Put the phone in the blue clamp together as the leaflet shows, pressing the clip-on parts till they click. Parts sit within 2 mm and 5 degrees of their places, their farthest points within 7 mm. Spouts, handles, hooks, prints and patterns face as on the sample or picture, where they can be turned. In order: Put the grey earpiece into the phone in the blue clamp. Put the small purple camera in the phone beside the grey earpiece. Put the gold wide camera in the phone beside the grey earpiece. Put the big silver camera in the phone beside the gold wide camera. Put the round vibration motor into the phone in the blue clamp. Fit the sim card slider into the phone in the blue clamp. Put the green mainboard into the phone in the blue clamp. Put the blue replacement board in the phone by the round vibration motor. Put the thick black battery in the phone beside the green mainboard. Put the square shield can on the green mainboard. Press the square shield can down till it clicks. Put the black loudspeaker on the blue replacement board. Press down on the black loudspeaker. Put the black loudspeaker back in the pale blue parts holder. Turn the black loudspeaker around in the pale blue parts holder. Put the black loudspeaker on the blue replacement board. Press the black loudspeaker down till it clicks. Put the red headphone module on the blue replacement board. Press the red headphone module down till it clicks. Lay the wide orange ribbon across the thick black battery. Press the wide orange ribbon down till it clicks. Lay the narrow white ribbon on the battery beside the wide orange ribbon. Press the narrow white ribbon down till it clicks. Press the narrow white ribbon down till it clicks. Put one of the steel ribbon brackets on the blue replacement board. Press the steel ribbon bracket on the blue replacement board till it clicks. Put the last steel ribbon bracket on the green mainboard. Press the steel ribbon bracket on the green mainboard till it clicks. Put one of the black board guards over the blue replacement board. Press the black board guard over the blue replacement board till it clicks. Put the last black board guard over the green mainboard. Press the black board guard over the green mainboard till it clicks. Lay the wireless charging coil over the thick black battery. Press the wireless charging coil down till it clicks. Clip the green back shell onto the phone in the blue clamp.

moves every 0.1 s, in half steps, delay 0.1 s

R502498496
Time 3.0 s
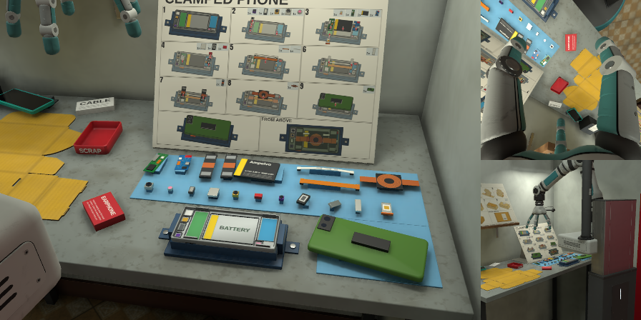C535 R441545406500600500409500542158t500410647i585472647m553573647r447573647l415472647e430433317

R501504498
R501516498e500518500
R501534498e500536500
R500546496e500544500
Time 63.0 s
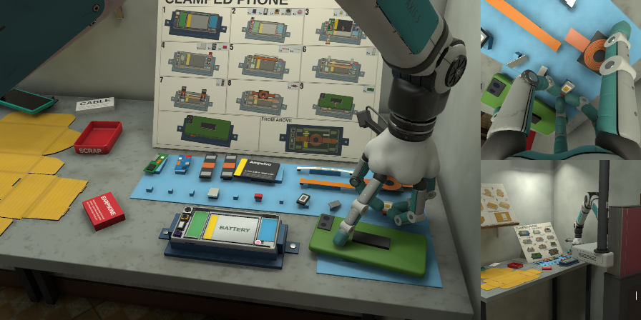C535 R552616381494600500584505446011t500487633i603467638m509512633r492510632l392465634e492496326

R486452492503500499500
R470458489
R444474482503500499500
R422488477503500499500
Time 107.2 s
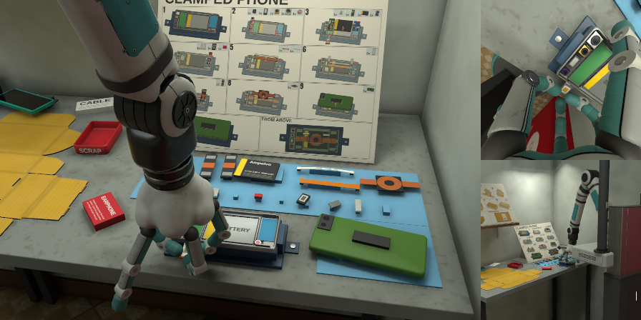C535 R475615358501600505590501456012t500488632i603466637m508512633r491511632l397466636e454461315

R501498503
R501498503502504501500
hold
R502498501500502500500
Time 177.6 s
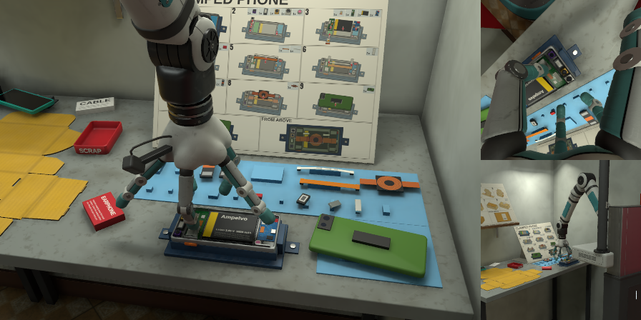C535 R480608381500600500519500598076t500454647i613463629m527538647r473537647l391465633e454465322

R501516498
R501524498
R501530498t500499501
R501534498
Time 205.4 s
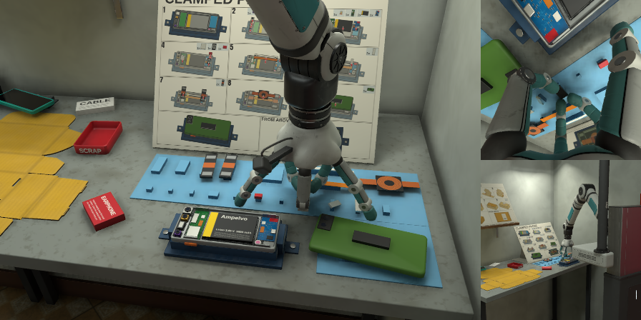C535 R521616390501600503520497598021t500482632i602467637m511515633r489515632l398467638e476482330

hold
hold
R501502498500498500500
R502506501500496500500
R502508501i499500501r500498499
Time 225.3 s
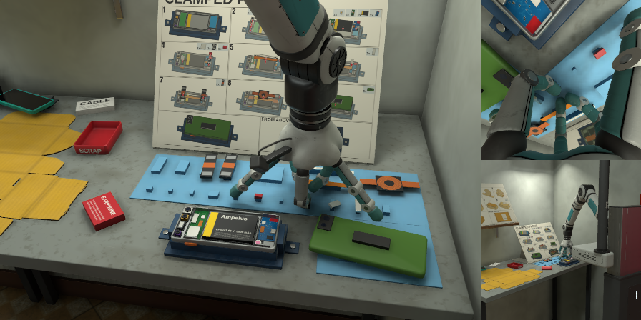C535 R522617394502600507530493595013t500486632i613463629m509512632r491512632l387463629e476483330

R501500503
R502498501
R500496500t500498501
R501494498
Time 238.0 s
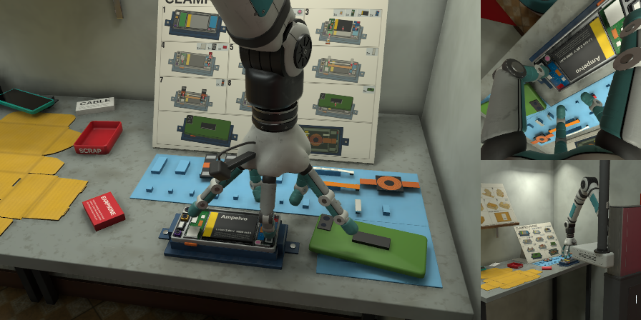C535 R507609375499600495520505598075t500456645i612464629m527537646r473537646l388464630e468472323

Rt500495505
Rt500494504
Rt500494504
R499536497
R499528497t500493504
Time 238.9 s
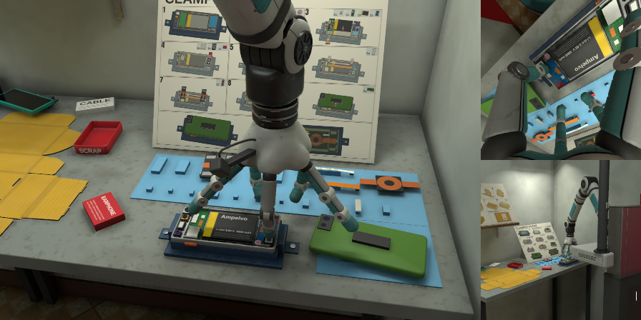C535 R507608376499600496520504598076t500455649i612464629m527537646r473537646l388464630e468471322

R500484496
R497480505t500501498
R493482517t500505497
R491488525
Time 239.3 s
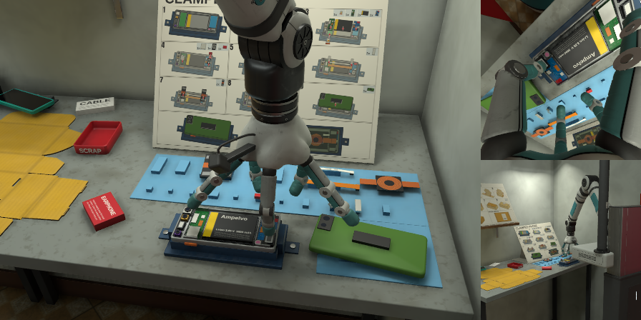C535 R507605377500600499520501598079t500450649i612464629m527537646r473537646l388464630e466468320

R492494523t500503499
R496496512
hold
hold
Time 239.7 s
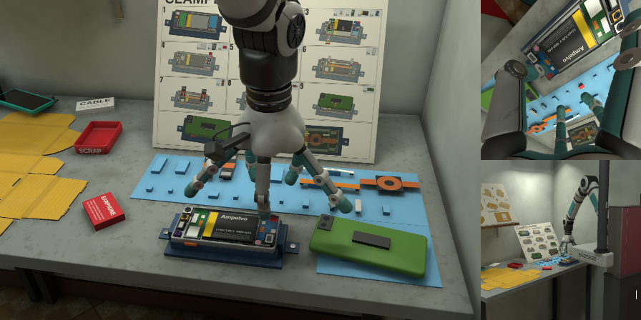C535 R506604381500600500520500598076t500454647i613464629m527537646r473537646l388464630e465469321

hold
hold
R499500502t500504497m498497499r502498499l499500499
R499500506t500508493m496495495r504495495
R496500512499500497500t500510490m494492491r506492491
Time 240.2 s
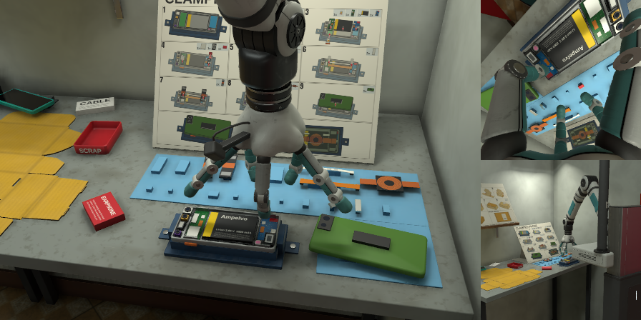C535 R506604381500600500520500598073t500456645i613464629m526536646r474536646l388464630e465469321

R497500514500500496500t500510489m494491489r506491489
R497500519500500496500t500510492m494492491r506491491
R495500522500502496500t500509496m494492495r506492495
R493500526498502495500m494492498r506491498
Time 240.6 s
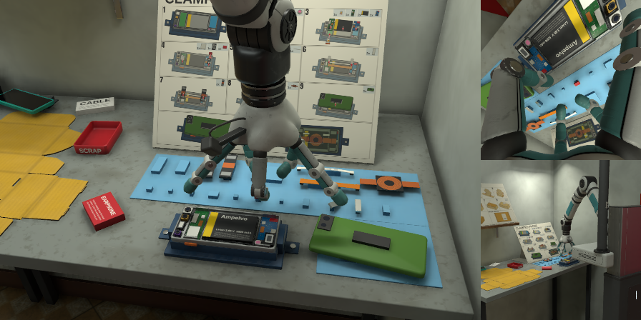C535 R505604385503600499520500598047t500470633i613464629m519526634r482525634l389464631e465470323

R493500526498502495500m494492499r506492499
R496502525500502496500t500502499m494492499r506491499
R496506520500500496500t500504500m497495500r503495500
R496508516t500506500m497496500r503496500
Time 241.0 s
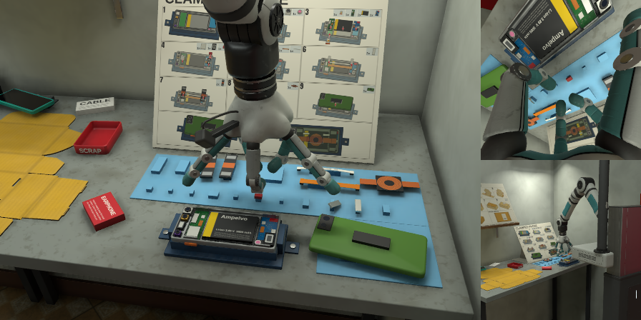C535 R504605391507600498521500598028t500475632i613464629m512516633r488516633l389464631e463472327

R499512511499500497500m498497500
R499516506t500505500r502498500
R500518504t500505500
R499514502t500501499m499498499r501498499
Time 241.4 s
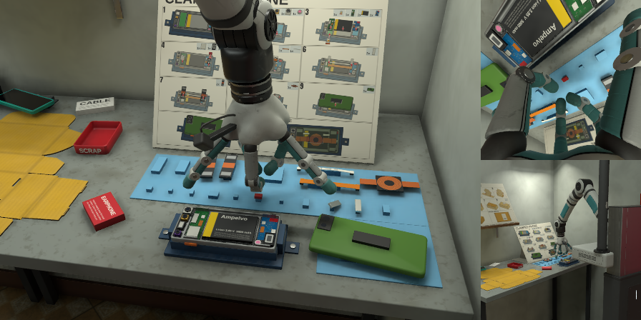C535 R503608394508600498521501598017t500482633i613464629m510513633r491513633l389464631e463475330

R501512498t500505496i497501503m496495496r503496496l501500500
R499510497t500501499i501500500m499499499r500499499l498499498
R499508497t500504498i498501502m498498498r502498498l499500499
Rt500505498i494502505m498497498r503497498l501500501
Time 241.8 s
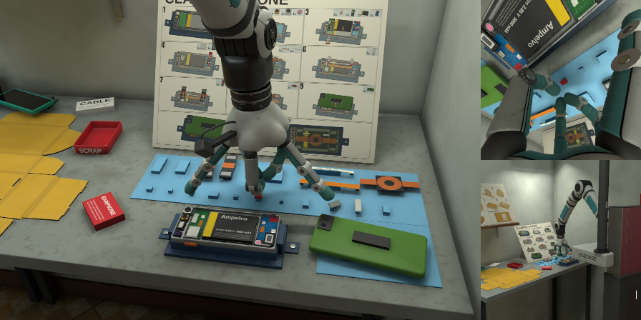C535 R503611394508600498521501598012t500485631i612464630m508510631r492510631l391464632e464476331

Rt500500502i501500499m501502502r499502502l497499497
Rt500498503m502503502
hold
Ri502499498l496499496
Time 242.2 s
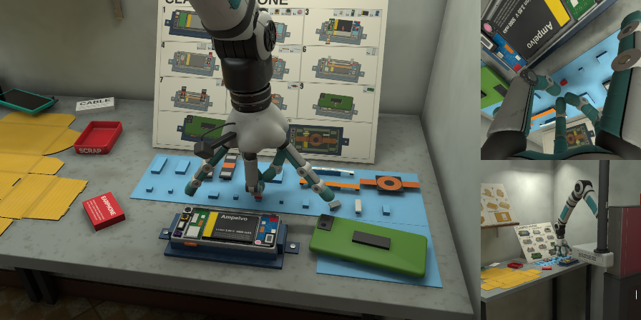C535 R503611394508600498521501598013t500486632i612464630m508511632r492511632l390464632e464476332

hold
hold
R496510498501500503500
R493524501502498505500
R493528501
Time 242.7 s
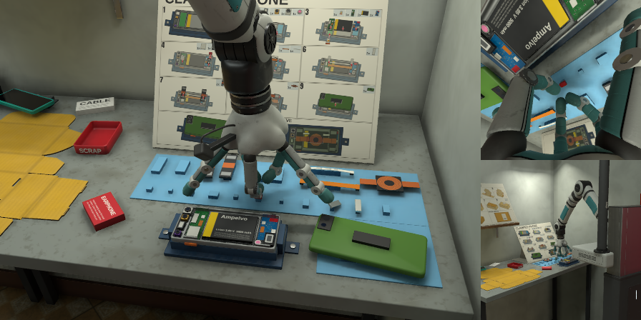C535 R503613394507600498521501598015t500485632i613463629m509512632r491512633l389464631e464477332

R496524498501498503500
R499512497
hold
hold
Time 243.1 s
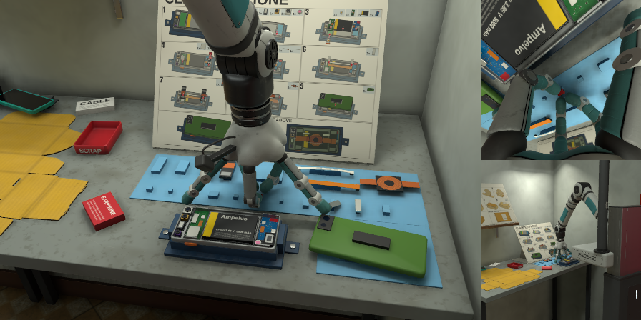C535 R502617394505600498520500598015t500485632i613463629m509512632r491512633l389464631e466480334

Rt500502500m499499500r501498500l498499498
Rt500505500m497496500r503496500
Rr503496500
Rt500505500m497496500r503496500
Rt500505500m497496500r503496500
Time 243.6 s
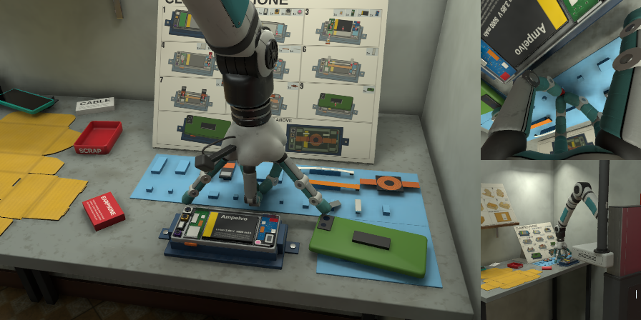C535 R502617394505600499520500598008t500489633i613463629m507510633r493509633l389464631e466480334

Rt500501499m499499499r501499499
Rt500501498i497501503m498498497r502498497l500500499
Ri495501504l501501501
Rt500502498i494502505l502501502
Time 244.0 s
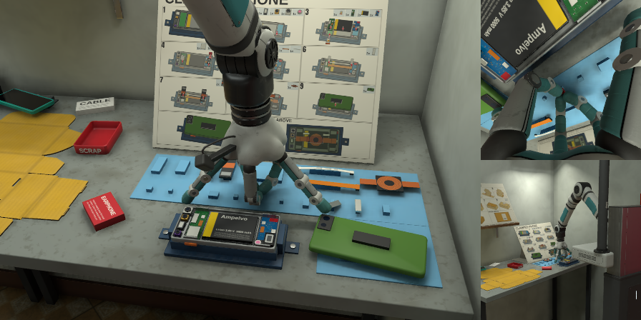C535 R502617394505600499520500598006t500490633i612464630m507509633r493509634l390464632e466480334

Ri494502505
hold
hold
R499494497
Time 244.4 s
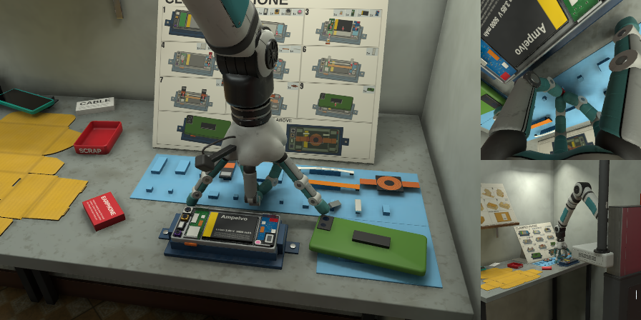C535 R502617394505600499520500598006t500489633i606466635m507509633r493509633l391465633e466480334

R499486497i498500501r501499499l501500501
R501470498
R503456495
R505458478501500503500
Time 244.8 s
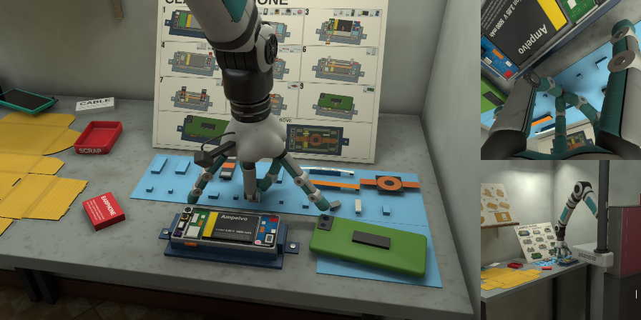C535 R502613394505600499520500598006t500489633i603466637m507509633r493509633l392465634e464476331

R510470460503500504500
R518484441502500505500
R521494432501500507500
R520500433501500507500
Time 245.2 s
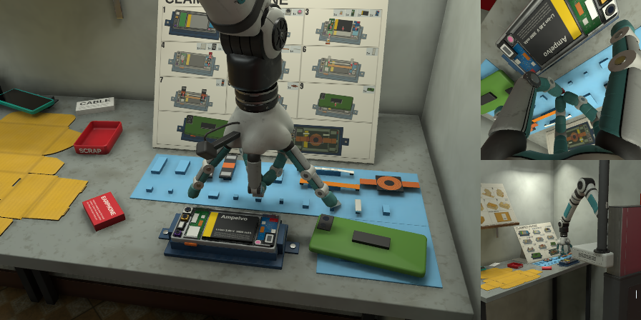C535 R504608385502600500520500598006t500489633i603466637m507509633r493509633l392465634e466471324

R515504442502500505500
R511512463
R505518482499500502500
R501512494
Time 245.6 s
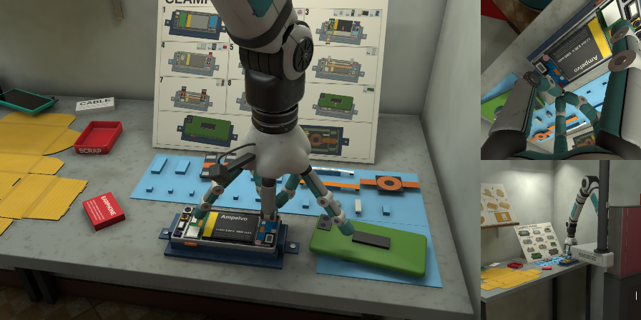C535 R507609375499600501520499598006t500489633i603466637m507509633r493509633l392465634e468470321

hold
hold
hold
hold
R500502500500498500500
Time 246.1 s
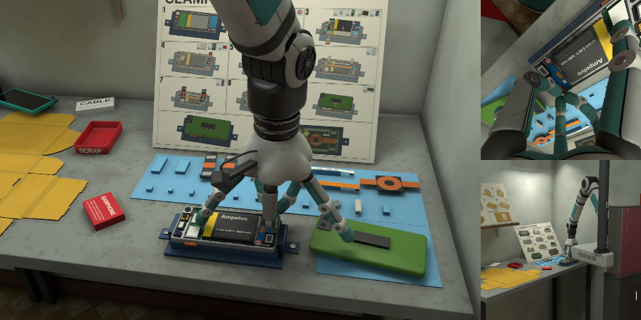C535 R507611375498600500520500598006t500489633i603466637m507509633r493509633l392465634e469470321

R500504500500496500500
R500504500500494500500
R500502500
hold
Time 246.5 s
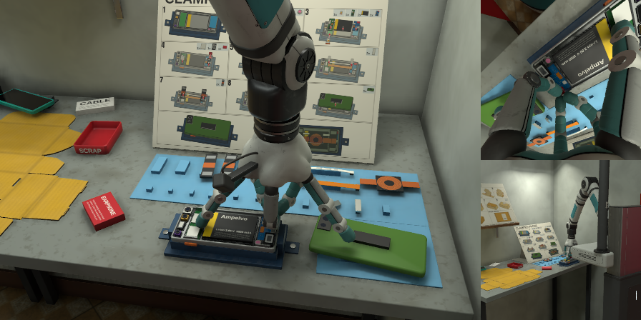C535 R507612375498600500517500599006t500490633i603466637m507509633r493509633l392465634e469471322

R500500500
hold
hold
hold
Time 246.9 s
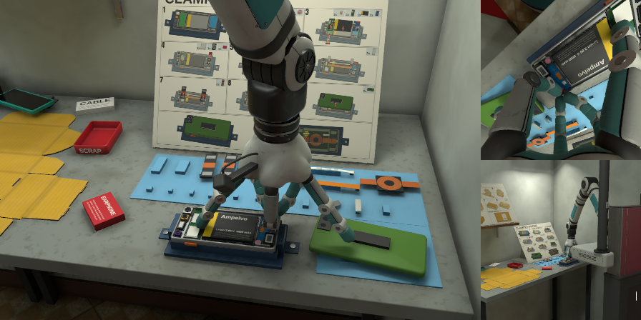C535 R507612375498600500517500599006t500489633i603466637m507509632r493509633l392465634e469471322

Rt500502499m499499500r501500500
Rt500501500m499500500r500500501
Rt500499500m500501500r500501500
Rm501501500r499501500
Rt500498499m501502500r499502499
Rt500498500m501502500
